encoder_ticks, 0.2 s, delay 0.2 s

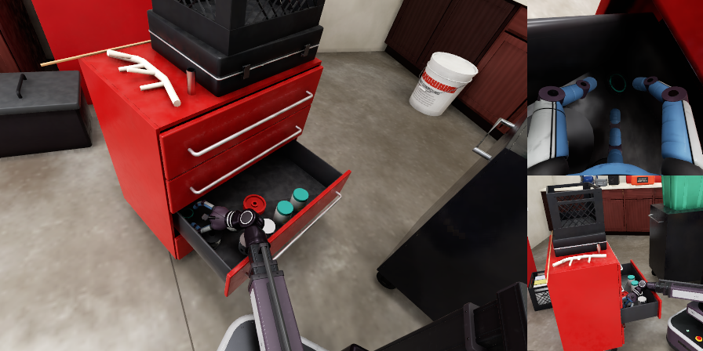R joints 53 18 44 52 -59 11, 562 -402 413, 85 0 -52, 9 -98 15, 60, tips 0 -39 147, 33 19 147, -33 19 147. Torso joints 62. Camera 212 128 1371, 17 -66 -73, -90 -40 15
2651,18,44,2643,1377,2177,60,0,-39,147,33,19,147,-33,19,147,62

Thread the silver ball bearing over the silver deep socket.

2633,46,71,2609,1332,2073,80,0,-48,147,41,24,147,-41,24,147,62
